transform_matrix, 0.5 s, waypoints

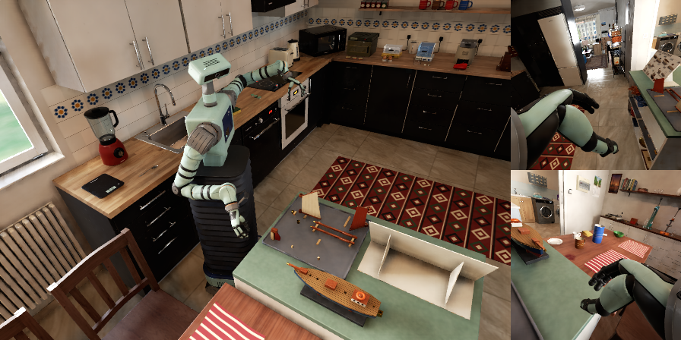R 216 -452 137, 55 -8 -83, -12 -99 1, 25, tips 13 20 105, 20 58 106, 5 59 105. L 401 403 437, 0 -57 -82, -100 0 0, 62, tips 13 -2 105, 20 -77 106, 5 -77 106. Base. Camera 468 -1374 1164, -16 80 -58, 99 15 -7
right matrix: 0.829 -0.122 0.546 0.216 -0.097 -0.992 -0.075 -0.452 0.551 0.009 -0.834 0.137; gripper: 0.025; thumb: 0.013 0.020 0.105; index: 0.020 0.058 0.106; middle: 0.005 0.059 0.105
left matrix: -0.005 -1.000 0.002 0.401 -0.821 0.003 -0.571 0.403 0.571 -0.005 -0.821 0.437; gripper: 0.062; thumb: 0.013 -0.002 0.105; index: 0.020 -0.077 0.106; middle: 0.005 -0.077 0.106
base: 0.000 0.000 0.000

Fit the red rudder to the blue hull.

right matrix: 0.844 -0.154 0.514 0.270 -0.128 -0.988 -0.086 -0.448 0.521 0.007 -0.853 0.116; thumb: 0.012 0.021 0.104; middle: 0.005 0.058 0.105
left matrix: -0.005 -1.000 0.003 0.401 -0.821 0.003 -0.571 0.403 0.571 -0.005 -0.821 0.437; gripper: 0.063
